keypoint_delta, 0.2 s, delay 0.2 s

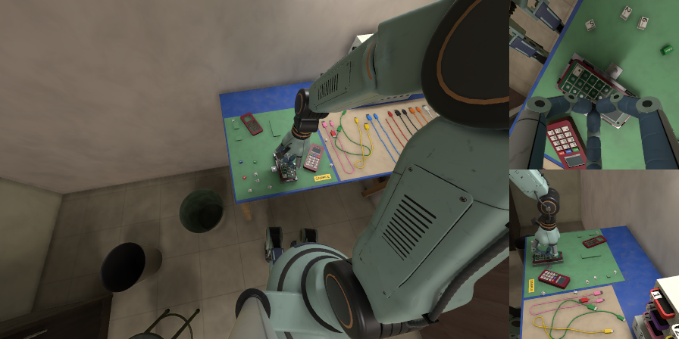R 129 575 286, -8 98 -17, -27 15 95, 7, tips 0 -12 133, 10 6 133, -9 5 133. Base. Camera 619, 0 91 41, 100 0 0

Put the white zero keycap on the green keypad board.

R501506460491497497498497485t500503498i494497495m506497495 B500500500
